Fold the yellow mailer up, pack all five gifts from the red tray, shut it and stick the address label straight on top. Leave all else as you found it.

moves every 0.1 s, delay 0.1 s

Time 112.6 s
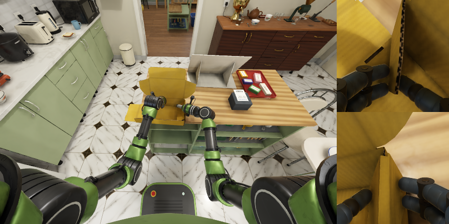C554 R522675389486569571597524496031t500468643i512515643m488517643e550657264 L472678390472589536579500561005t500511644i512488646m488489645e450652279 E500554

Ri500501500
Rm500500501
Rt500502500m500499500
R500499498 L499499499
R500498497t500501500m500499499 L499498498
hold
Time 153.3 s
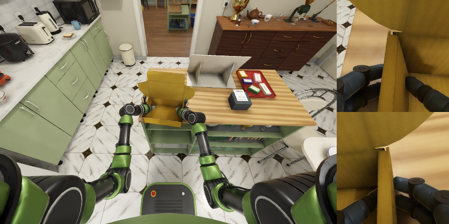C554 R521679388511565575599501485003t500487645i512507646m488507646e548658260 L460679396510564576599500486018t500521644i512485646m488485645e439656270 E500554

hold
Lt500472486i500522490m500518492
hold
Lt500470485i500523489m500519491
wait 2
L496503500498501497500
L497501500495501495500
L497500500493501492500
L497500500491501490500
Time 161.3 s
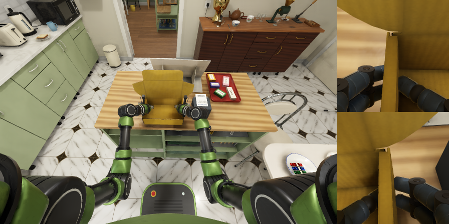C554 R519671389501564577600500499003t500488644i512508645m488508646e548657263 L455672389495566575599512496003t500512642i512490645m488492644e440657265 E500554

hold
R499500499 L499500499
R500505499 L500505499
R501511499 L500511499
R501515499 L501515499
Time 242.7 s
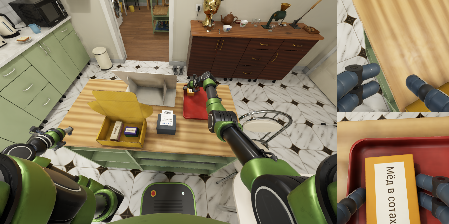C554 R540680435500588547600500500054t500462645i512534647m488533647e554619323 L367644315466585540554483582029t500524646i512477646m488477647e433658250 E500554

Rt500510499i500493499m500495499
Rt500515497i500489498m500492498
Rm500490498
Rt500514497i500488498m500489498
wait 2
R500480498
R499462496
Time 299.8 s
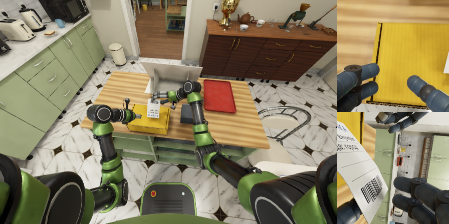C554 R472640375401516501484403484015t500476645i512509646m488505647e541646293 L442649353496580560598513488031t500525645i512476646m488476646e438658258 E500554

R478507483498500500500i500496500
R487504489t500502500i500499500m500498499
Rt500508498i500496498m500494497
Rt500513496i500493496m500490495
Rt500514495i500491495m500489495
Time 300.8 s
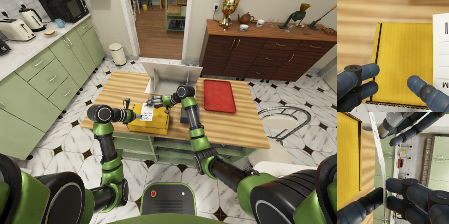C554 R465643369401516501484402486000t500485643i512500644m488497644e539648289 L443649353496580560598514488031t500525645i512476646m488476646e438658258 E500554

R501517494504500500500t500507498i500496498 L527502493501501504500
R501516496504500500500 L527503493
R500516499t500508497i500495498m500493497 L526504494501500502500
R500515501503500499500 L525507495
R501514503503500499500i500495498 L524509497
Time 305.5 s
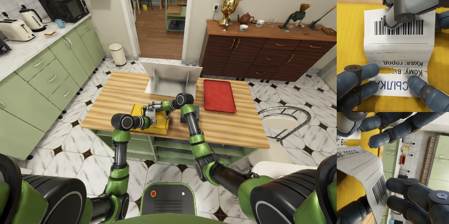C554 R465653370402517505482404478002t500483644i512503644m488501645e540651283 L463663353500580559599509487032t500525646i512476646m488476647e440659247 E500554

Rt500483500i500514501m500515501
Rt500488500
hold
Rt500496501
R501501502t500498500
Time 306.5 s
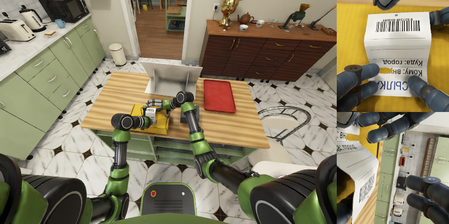C554 R465653372401517503483404479043t500463646i512523646m488523646e539649286 L463663353501580560599509487032t500525646i512476646m488476647e440659247 E500554

R504495525t500504500
R511491525500500500500t500504500
R521486520499500500500t500505500
R531477515t500506500
R542469509t500507500 Lm500498501
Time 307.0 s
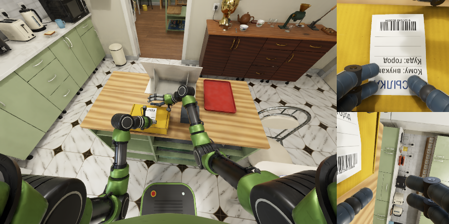C554 R468650381401516502484403479037t500469646i512523646m488523646e539645295 L463663353501580560599509487032t500525646i512476646m488476647e440659247 E500554

R551463503
R547468499
R532479498
Rt500501500
hold
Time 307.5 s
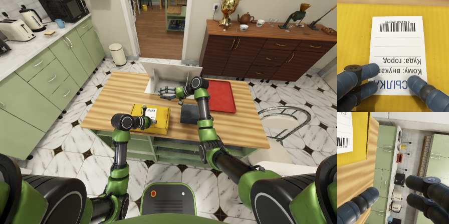C554 R485639383401516502484403480031t500475646i512523646m488523646e545643298 L463663353501580560599509487032t500525646i512476646m488476646e439659247 E500554

hold
hold
hold
L500505498499501501500
L500505498500501503500
L500505498500502503500m500499502
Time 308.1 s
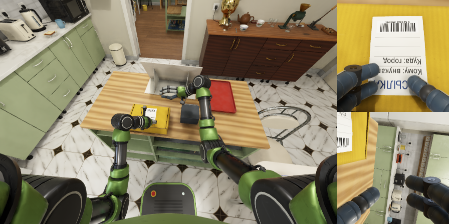C554 R486638383401516502484403480030t500476646i512523646m488523646e546643298 L463663353500580560599509487032t500525646i512476646m488476646e440659247 E500554

L500505498500503502500
L500505498499505501500
L500505498499505501500
L500505498499504500500
Lm500499501
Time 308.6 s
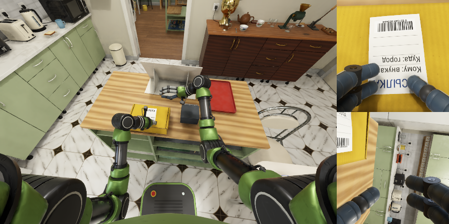C554 R486638383401516502484403480030t500476646i512523646m488523646e546643298 L463663353500580560598513482031t500525645i512476646m488476647e440659247 E500554

hold
hold
L500505500
L500504506499499501500m500499500
L501503513
L502503520500499501500
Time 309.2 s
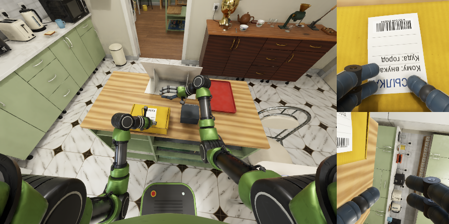C554 R486638383401516502484403480030t500476646i512523646m488523646e546643298 L463663353501580560597513481031t500525645i512476646m488476647e440659248 E500554

L502503523
L502503523
L502504523
R500499499 L502504523t500503501
L501504524m500500501
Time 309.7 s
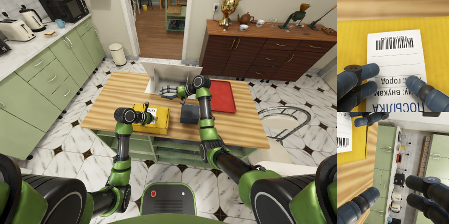C554 R486638383401516502484403480030t500476646i512523646m488523646e546643299 L464663361500580560597513482030t500523645i512476646m488475647e440658256 E500554

L501504525t500504502
L502503525
L502504524t500504502
L502504523
L502504523
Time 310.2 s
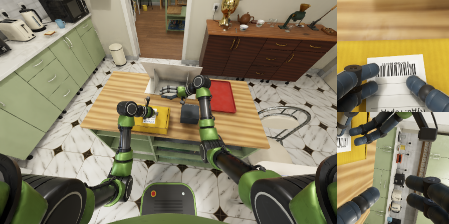C554 R486638383401516502484403480030t500476646i512523646m488523646e546643299 L464663370500580560597513482030t500524645i512476646m488476647e441657265 E500554

L501504522t500504501m500499500
L501504517m500500499
Lt500505501
hold
hold
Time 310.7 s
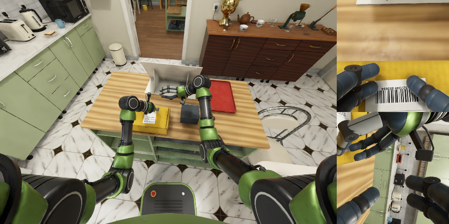C554 R486638383401516502484403480030t500476646i512523646m488523646e546643299 L465662377501580560597513481031t500524645i512476646m488476647e442655271 E500554

hold
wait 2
L499504502499499499500
L499503501499499496500t500505502
L498503494
L498503485m500500501
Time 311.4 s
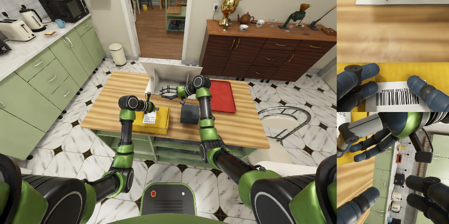C554 R486638383401516502484403480030t500476646i512523646m488523646e546643298 L465662378502580559598511482032t500525645i512476646m488476646e441655271 E500554

L498503477t500503501
L498503472
L498503472t500501500m500500501
L498503473t500500499
L498503473t500499499
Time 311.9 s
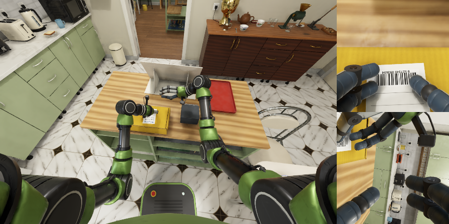C554 R486638383401516502484403480030t500476646i512523646m488523646e546643298 L464662371503580560598509482035t500528647i512476646m488476647e441657264 E500554

L498503473t500498499
L498503473t500497499
L498503473
L497502473
L498502475
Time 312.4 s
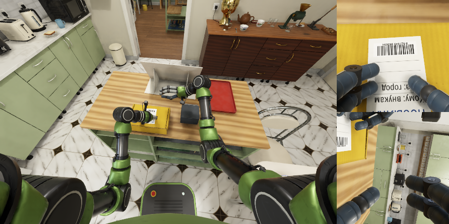C554 R486638383401516502484403480030t500476646i512523646m488523646e546643298 L463663361503580560598510482033t500526646i512476646m488476647e440658254 E500554

L498502481
hold
hold
hold
hold
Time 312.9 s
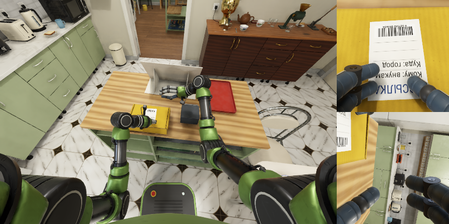C554 R486638383401516502484403480030t500476646i512523646m488523646e546643298 L463663354503580560598510482032t500525645i512476646m488476647e440659249 E500554

R510494494t500495500i500505501m500504501 L500491498t500504500i500495500m500496499
R521489489t500487500i500513501m500513501 L500479498t500513500i500487500m500485499
R529486485t500485499i500515500m500515500 L498468499500499499500t500513500i500486500m500484499
R532485484t500489500 L493463497499497498500t500510500m500489500
R533485483 L479461494498491494500i500495500m500496500
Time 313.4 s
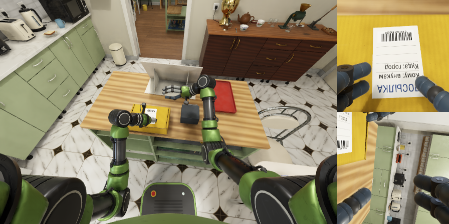C554 R493635380401516502484403480053t500464645i512534647m488534647e548644297 L462656353503581559598509483054t500536645i512465646m488463646e440658251 E500554

R533484483m500502500 L462461490496484490500
R533484483 L442460486495476485500
R530484483 L432462483494472483500
R522489487 L446473485495478486500
L468485491
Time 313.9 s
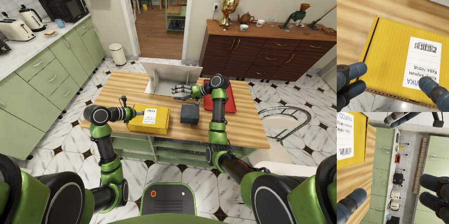C554 R506629374401516503484403480060t500461646i512538646m488538647e553645294 L444641349502584555599492509059t500539645i512462646m488462646e438658257 E500554

hold
hold
R501499499 L499499499500499500500
hold
hold
R500499499
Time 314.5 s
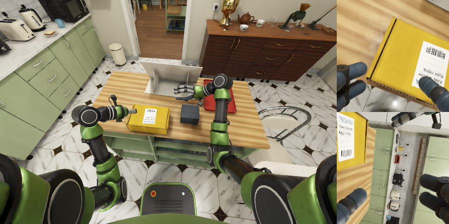C554 R508628373401516502484403480060t500461646i512538646m488538647e554646294 L439639348502584554598487516059t500539645i512462646m488462646e436658259 E500554

R500499499
R500498499
hold
hold
hold
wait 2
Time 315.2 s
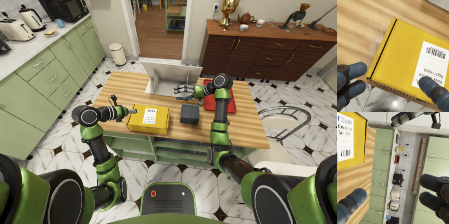C554 R508627373401516502484403480060t500461646i512538646m488538647e554646294 L439639348502584554598487517059t500539645i512462646m488462646e436658259 E500554

hold
hold
hold
hold
hold
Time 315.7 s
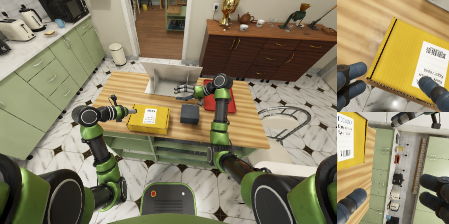C554 R508627373401516502484403480060t500461646i512538646m488538647e554646294 L439639348502584554598487517059t500539645i512462646m488462646e436658259 E500554

done
